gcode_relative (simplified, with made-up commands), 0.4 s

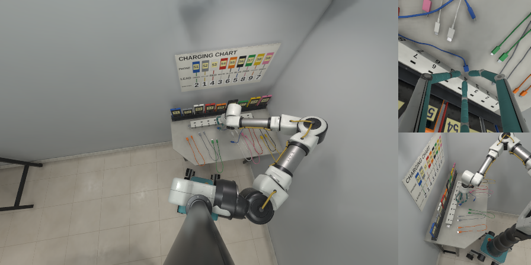R 514 -61 66, 11 15 -98, -46 89 8, 23, tips 0 -18 200, 16 9 200, -15 9 200. Base. Camera 36 3 1097, 35 8 -93, 20 -98 0

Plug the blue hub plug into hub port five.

G91 G1 X-1.8 Y2.2 Z-4.1 A0.1 B0.5 C5.3 S23.5
